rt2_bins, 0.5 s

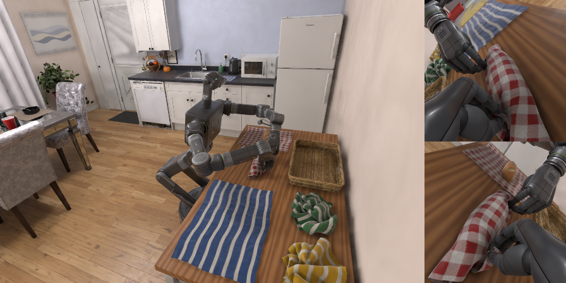R 494 -261 897, 0 0 -100, 1 100 0, 0, tips 15 50 122, 21 63 125, 4 60 125, -12 57 122, -28 60 110. L 502 -92 899, 1 0 -100, 1 100 0, 0, tips 15 -38 122, 23 -49 125, 4 -47 126, -13 -47 122, -27 -49 110. Base. Camera 674 -1342 1674, -36 80 -48, 92 38 -6

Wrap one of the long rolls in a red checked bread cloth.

0 132 124 125 128 128 128 117 126 89 133 128 150 130 128 147 129 128 144 128 128 145 128 132 132 126 128 128 128 115 127 159 133 130 93 133 128 95 130 127 103 129 127 103 128 128 128 128
